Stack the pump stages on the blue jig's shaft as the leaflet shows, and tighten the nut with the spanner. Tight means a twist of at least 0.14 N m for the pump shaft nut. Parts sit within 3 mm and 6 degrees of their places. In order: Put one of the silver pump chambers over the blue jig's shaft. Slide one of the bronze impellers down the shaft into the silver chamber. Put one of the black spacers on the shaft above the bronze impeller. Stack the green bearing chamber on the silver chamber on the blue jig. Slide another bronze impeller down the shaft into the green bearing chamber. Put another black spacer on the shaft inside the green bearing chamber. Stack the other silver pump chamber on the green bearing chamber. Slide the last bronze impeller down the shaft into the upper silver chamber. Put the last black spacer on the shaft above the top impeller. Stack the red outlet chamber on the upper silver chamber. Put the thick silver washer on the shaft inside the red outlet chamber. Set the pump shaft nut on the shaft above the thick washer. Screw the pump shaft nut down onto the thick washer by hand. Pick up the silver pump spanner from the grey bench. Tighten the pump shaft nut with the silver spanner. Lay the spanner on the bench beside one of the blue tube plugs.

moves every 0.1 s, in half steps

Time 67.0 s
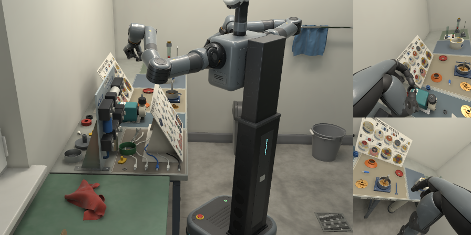C524 R561659845500600500418500557071t517487622i529605623m506544575r487540567e667611811 L451647750528594519566496425006t517470607i525440609m506455564r487458557e482625635

B500500421
B500500424
R500500500 B500500427
B500500432
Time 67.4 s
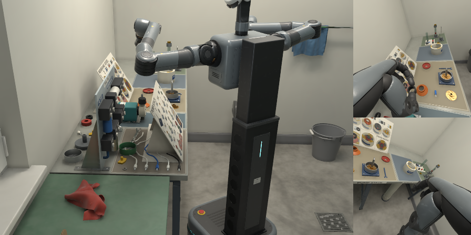C524 R592659847500600500433500574071t517487622i529605623m506544575r487540567e687611790 L463647780531594512547496412006t517470607i525440609m506455564r487458557e466625661

B500500437
B500500443
Lt502493498i499508496m500500499r500499499 B500500450
B500500457
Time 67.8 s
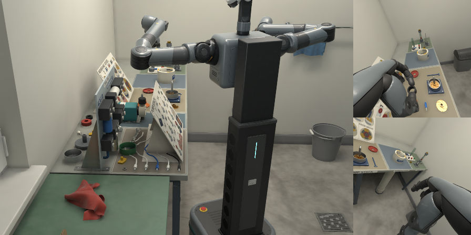C524 R614659844500600500446500584071t517487622i529605623m506544575r487540567e699611770 L476646799533594507532496405006t517470607i525440609m506455563r486457557e459624683

R498500500 L498500498 B500500464
B500500471
R498498500 B500500480
R498498500 B500500488
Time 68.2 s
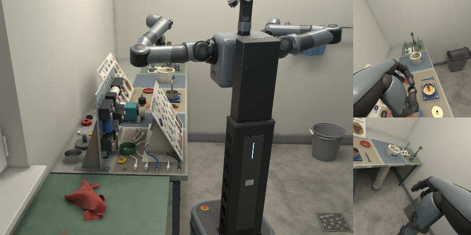C524 R624659842500600500453500588071t517487622i529605623m506544575r487540567e704611760 L483646807533594504525496403006t517470607i525440609m506455563r486457556e457625695

R498500500 L498500498500498500500
R498500500
hold
hold
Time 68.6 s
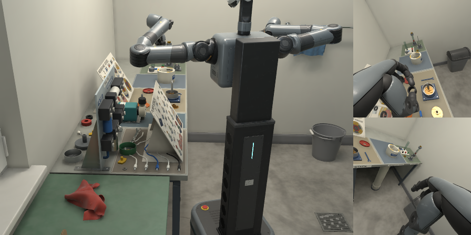C524 R624659841500600500454500589071t517487622i529605623m506544575r487540567e704610759 L483647808533594504525496403006t517470608i525440609m506455563r486457556e457625696

L500498500
hold
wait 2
E492500
E468499
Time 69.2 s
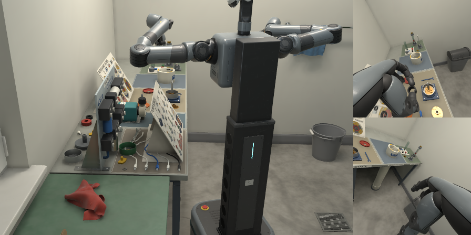C524 R624659841500600500454500589071t517487622i529605623m506544575r487540567e704610759 L483646808533594504525496403006t517470608i525440609m506455563r486457556e457625695

E435498
E402497
E377496
E364495
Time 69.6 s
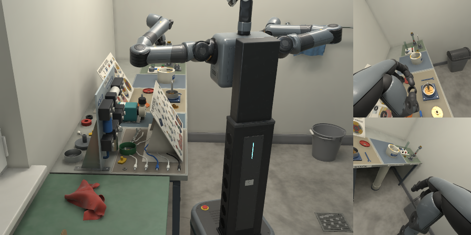C524 R624659841500600500454500589071t517487622i529605623m506544575r487540567e704610759 L483646808533594504525496403006t517470608i525440609m506455563r486457556e457625695

E365495
E381496
E409497
E445498
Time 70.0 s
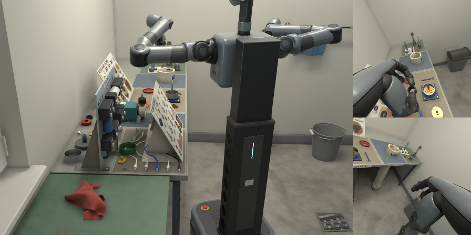C524 R624659841500600500454500589071t517487622i529605623m506544575r487540567e704610759 L483646808533594504525496403006t517470608i525440609m506455563r486457556e457625695

hold
hold
hold
hold
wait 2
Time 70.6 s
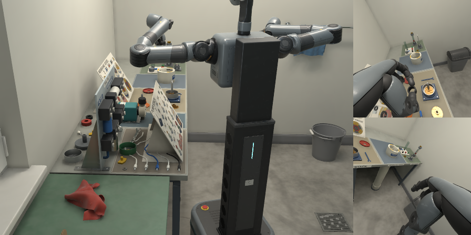C524 R624659841500600500454500589071t517487622i529605623m506544575r487540567e704610759 L483646808533594504525496403006t517470608i525440609m506455563r486457556e457625696

L501510508500504500500
L505524521500510500500
L510542539500524500500
L513556551500536500500
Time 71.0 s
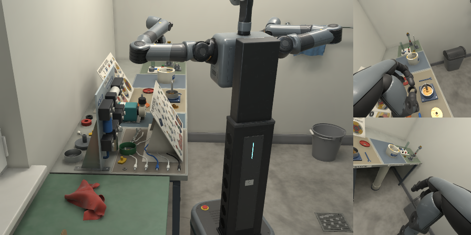C524 R624658841500600500454500589071t517487622i529605623m506544575r487540567e704610759 L484652812534594501516495401006t517470608i525440609m506455563r486457556e456620699

L507552546502534501500e497442549
L501540537502528501500e490508545
L504536532503528500500e486562551
L506538533501532498500e488576558
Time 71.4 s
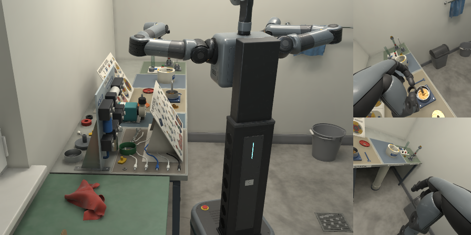C524 R625659842500600500454500589071t517487622i529605623m506544575r487540567e704610759 L486662820533594493491496400006t517470608i525440609m506455563r486457556e454619710

L507550542500542500500e497590577
L512556552500550503500
L515556552500548503500
L512548542500542500500
